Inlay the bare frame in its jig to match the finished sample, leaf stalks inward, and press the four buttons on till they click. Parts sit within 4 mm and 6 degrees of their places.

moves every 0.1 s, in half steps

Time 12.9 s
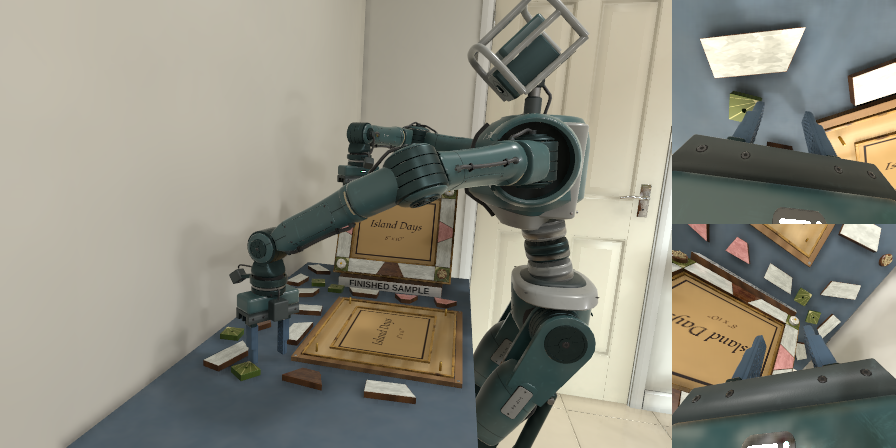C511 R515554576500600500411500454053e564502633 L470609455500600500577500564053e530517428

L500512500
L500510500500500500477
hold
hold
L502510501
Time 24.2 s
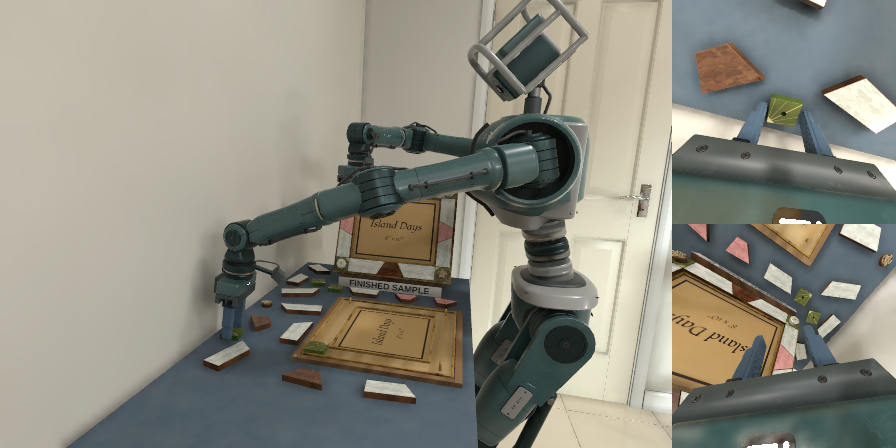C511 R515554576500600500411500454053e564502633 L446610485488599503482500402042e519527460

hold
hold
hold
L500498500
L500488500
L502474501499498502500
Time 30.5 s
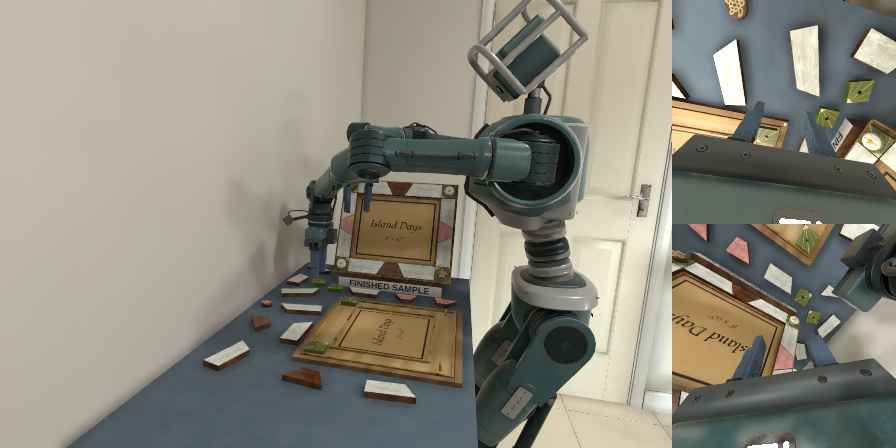C511 R515554576500600500411500454053e564502633 L491594547500600500527500596054e516511482

hold
hold
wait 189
L482510516500484500500
L462522532500466500500
L454534541500456500500
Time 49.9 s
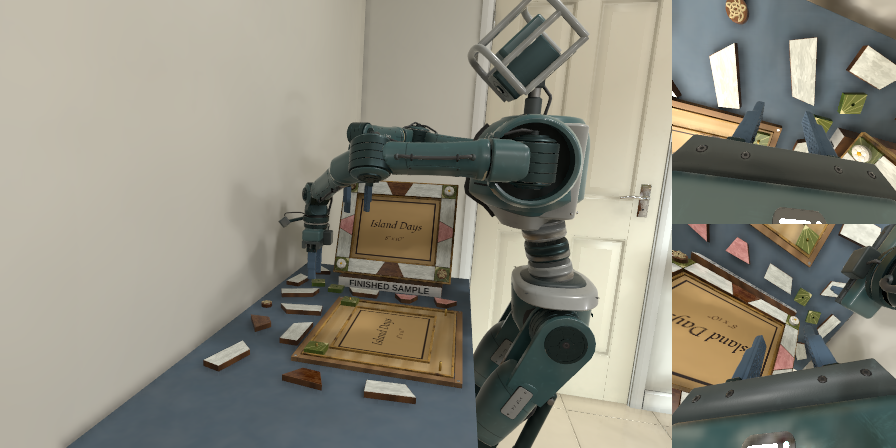C511 R515554576500600500411500454053e564502633 L487596551500600500515500599054e517514487

L453540538500452500500
L467540527500464500500
L483534514500480500500
L493520506500492500500
hold
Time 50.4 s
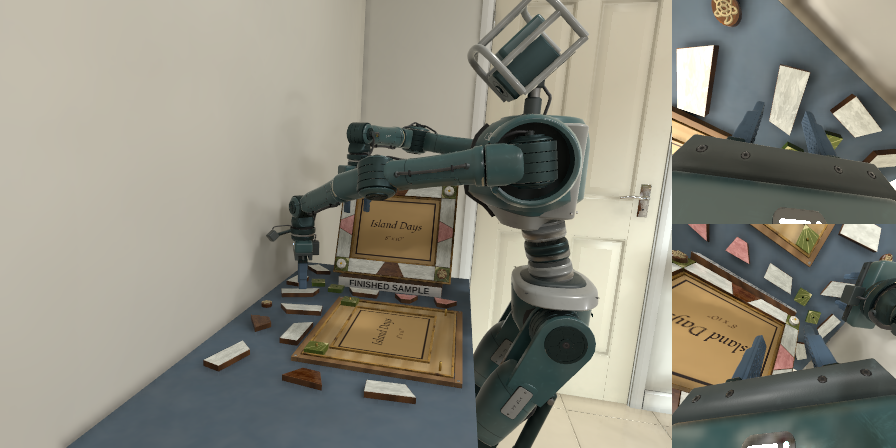C511 R515554576500600500411500454053e564502633 L480605557501600500488500599054e522524501

hold
hold
L497512501
L497524503
L500526504
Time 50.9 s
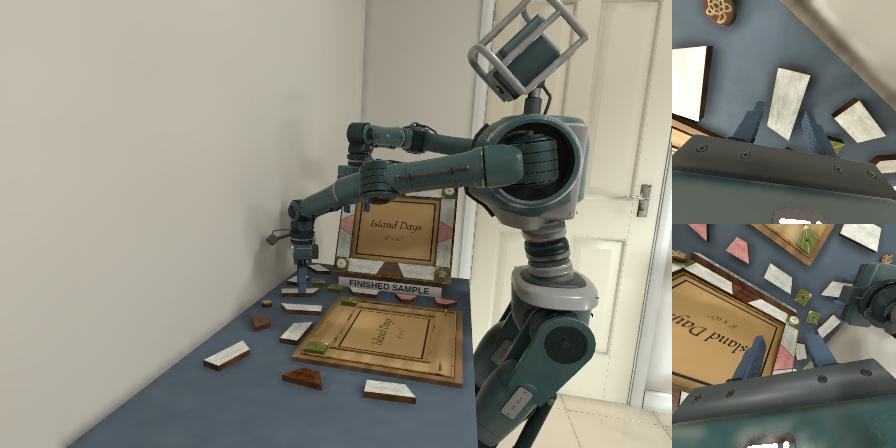C511 R515554576500600500411500454053e564502633 L479609557500600500488500599054e523526502

L499518502
L500512500
L500506500501500503476
hold
hold
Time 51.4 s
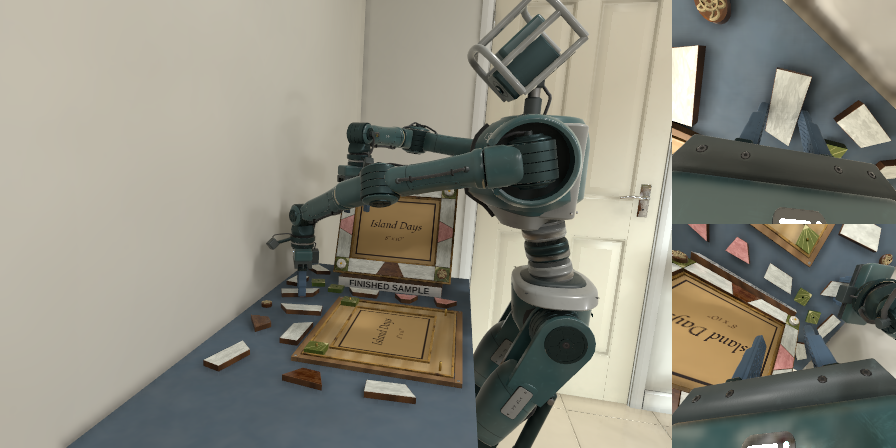C511 R515554576500600500411500454053e564502633 L479611557499600500488500599043e524528503

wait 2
L500500500
L500498500
L500486500
L500472500
L504464495498500499500
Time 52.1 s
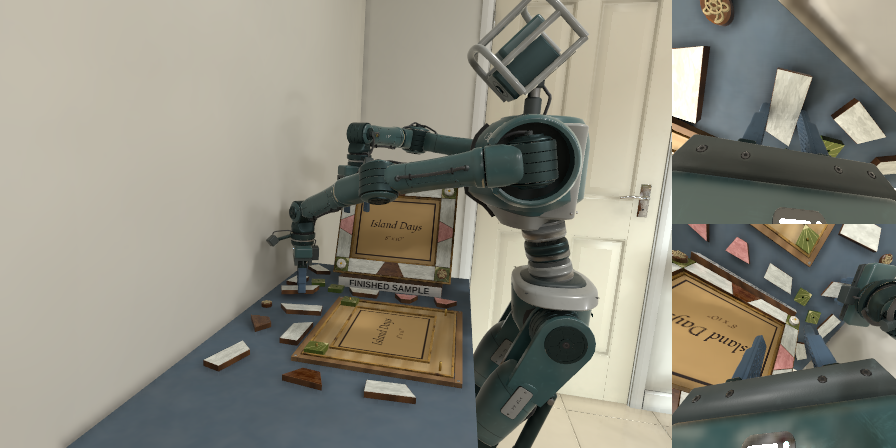C511 R515554576500600500411500454053e564502633 L479608558499600500488500599039e523526502

L510460487496504498500
L521458472496526498500
L531460454496552500500
L538472442496572500500
L543482440496586500500
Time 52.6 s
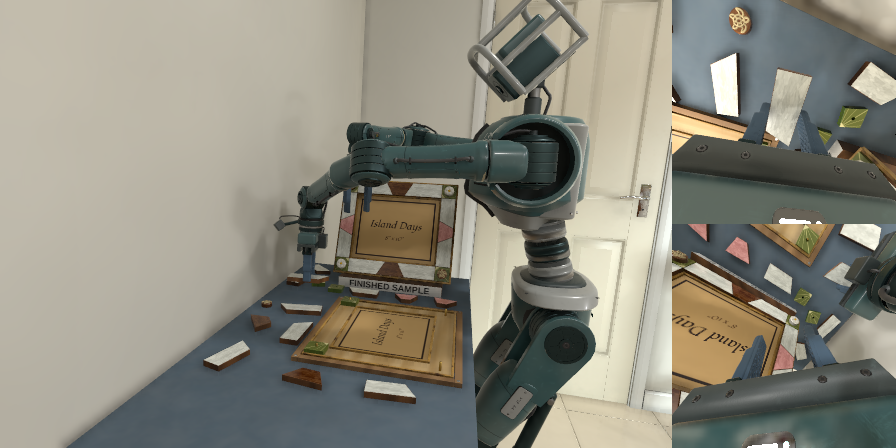C511 R515554576500600500411500454053e564502633 L486598548498600497522503597039e517514487

L543490440495592502500
L542496438495592502500
L544500438495592502500e499474432
L543502440497592503500e503474434
L543506440498590504500e506480437
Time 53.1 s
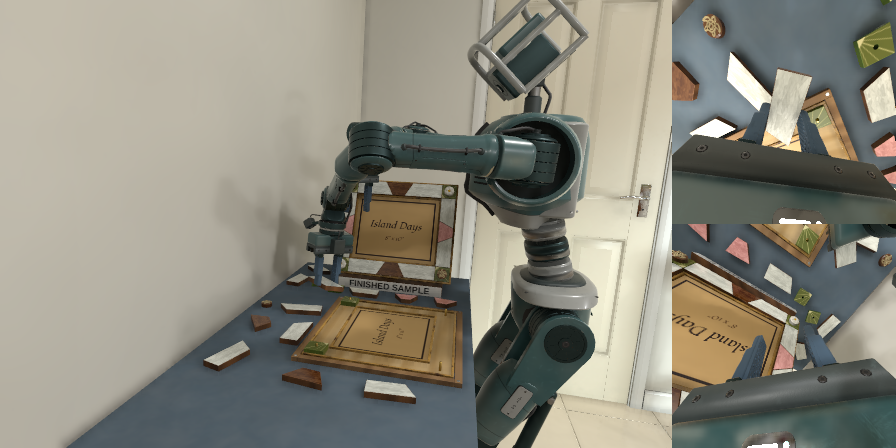C511 R515554576500600500411500454053e564502633 L498597531492600497589508545039e516507467

L543512442498588504500
L537518451498582504500
L531524459498570504500
L520528474499548502500
L509524489500526500500
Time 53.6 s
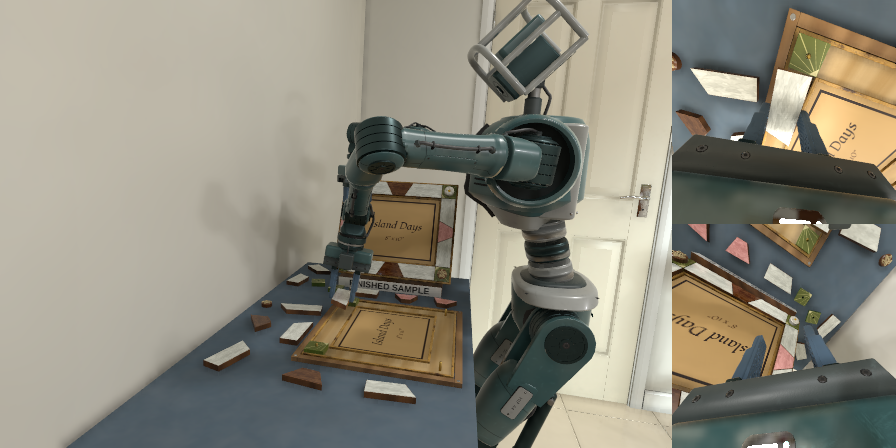C511 R515554576500600500411500454053e564502633 L507601519489599503598512481039e518506454

L504514495
L501506498499502502500
hold
hold
L500510500501500498500
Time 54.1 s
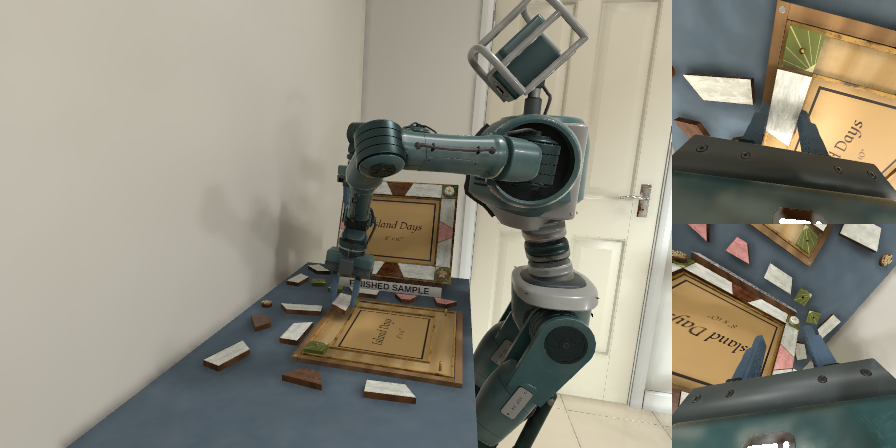C511 R515554576500600500411500454053e564502633 L507604518488599503596512474039e518507453

L501518498
L501518498
L500514500
L502508501
L504504500499500497500
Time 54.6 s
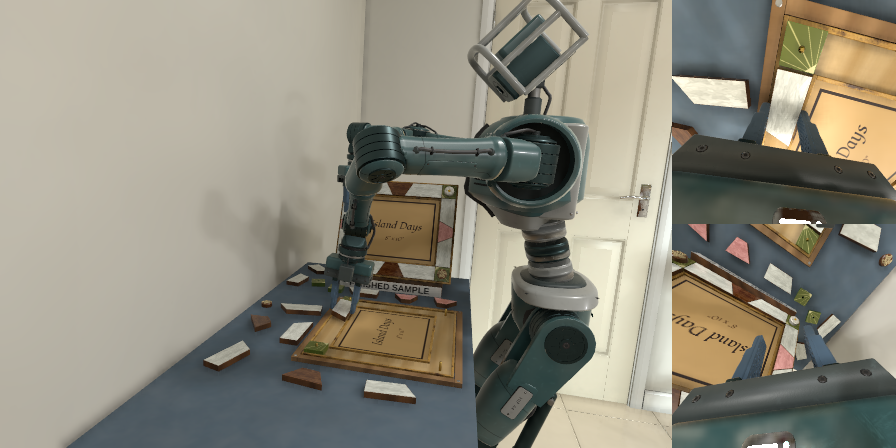C511 R515554576500600500411500454053e564502633 L508608518489599504596512474039e518510454

L506502502498500490500
L501504503496500485500
L501504503496500485500e498502514
L499504502497500488500
hold
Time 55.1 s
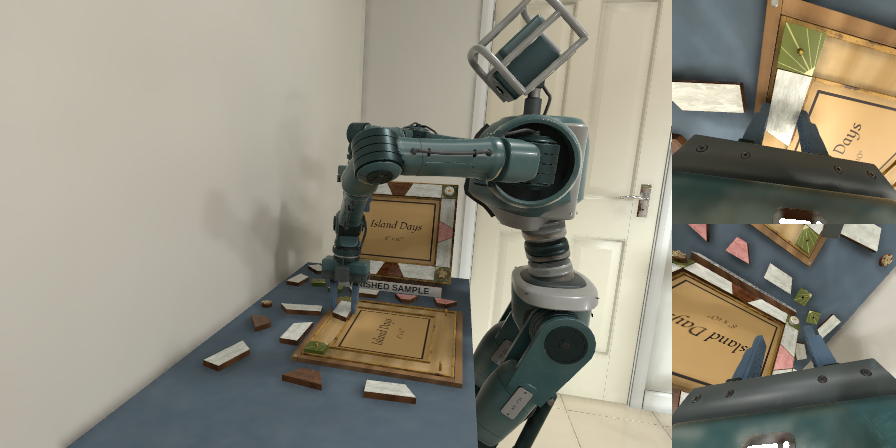C511 R515554576500600500411500454053e564502633 L508609519500600501596500474039e517511457

hold
hold
L500502500500500500510
L500502500500500500509
hold
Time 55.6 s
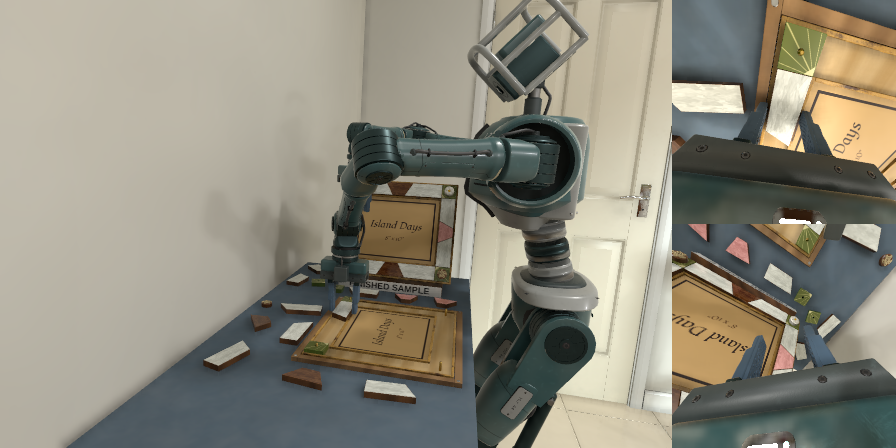C511 R515554576500600500411500454053e564502633 L508609519501600500596499474048e517511457

hold
L500494500
L500480500
L494464493
L485452485
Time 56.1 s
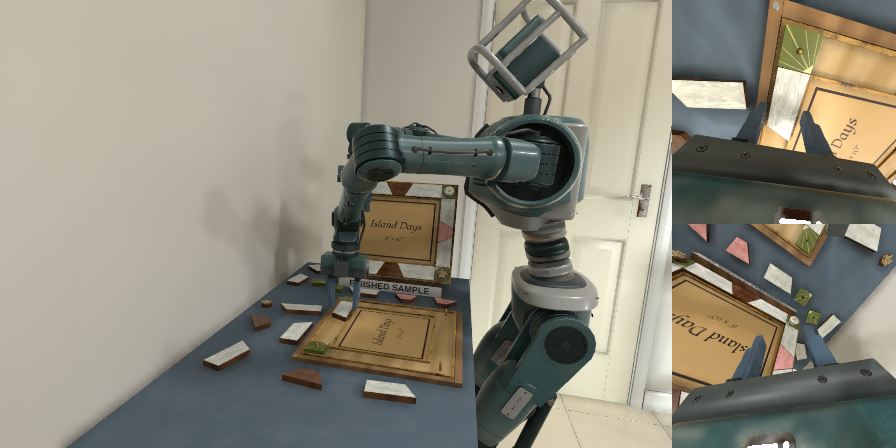C511 R515554576500600500411500454053e564502633 L508606519501600500596499474048e518509455

L469454465
L446466439500502500500
L429484421e518490449
L425498417
L429510423
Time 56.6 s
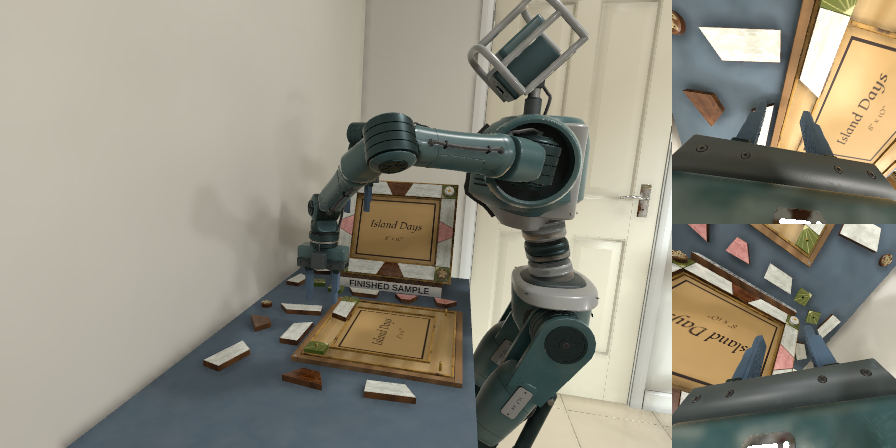C511 R515554576500600500411500454053e564502633 L495598504500600501596500473048e522505443

L438522432
L454530450
L472536470
L488528488
L497512497
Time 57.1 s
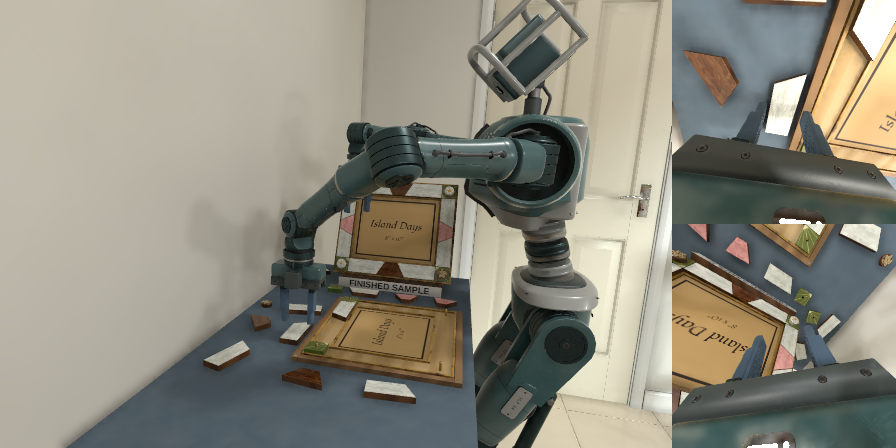C511 R515554576500600500411500454053e564502633 L482605490500600500596500473048e523511440

hold
L500500500
hold
L498506499
L498518499
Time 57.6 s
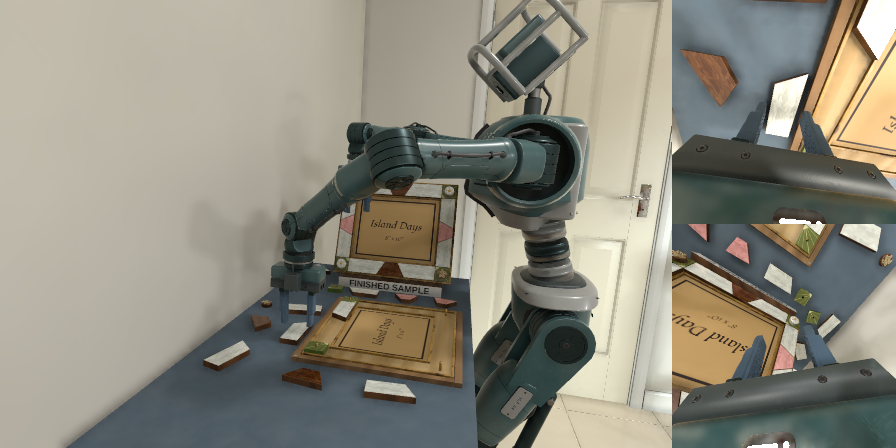C511 R515554576500600500411500454053e564502633 L481606490500600500596500473048e523511440

L500522500
L500518500
L500512500
hold
L497504501
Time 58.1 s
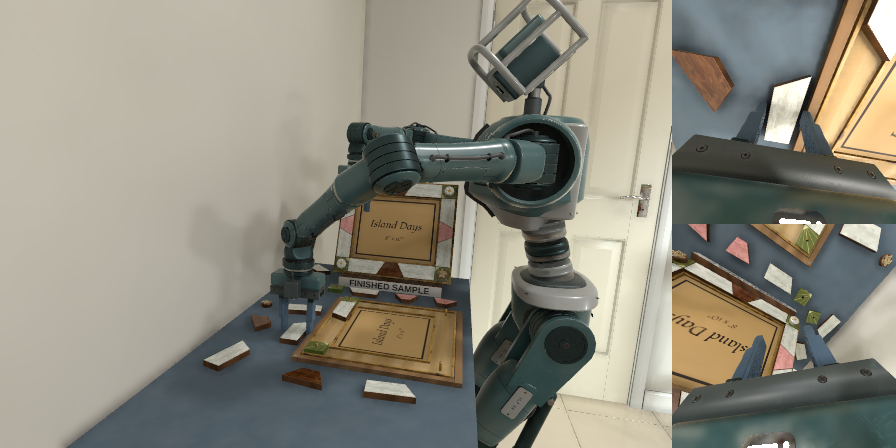C511 R515554576500600500411500454053e564502633 L481610490500600500596500473048e522513441

L493504501
L490504502
L489506504
L489506504
L488508503
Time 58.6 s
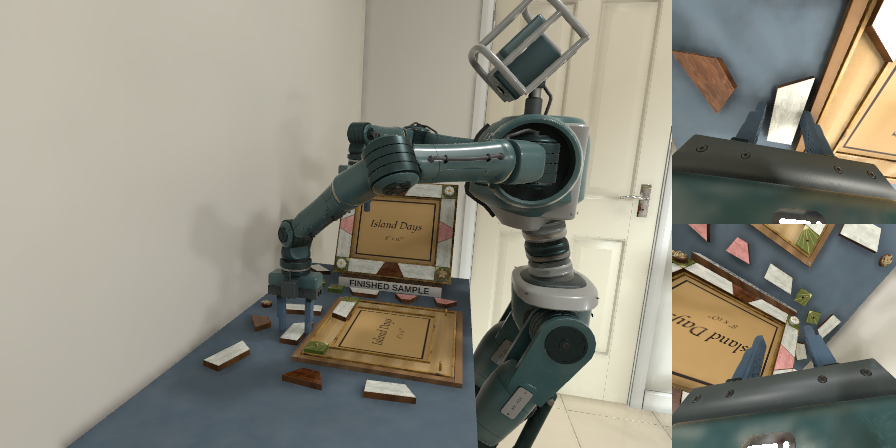C511 R516554576500600500411500454053e564502632 L480610490501600500596499473048e522514443

L490508502501500503481
hold
hold
hold
L500492500
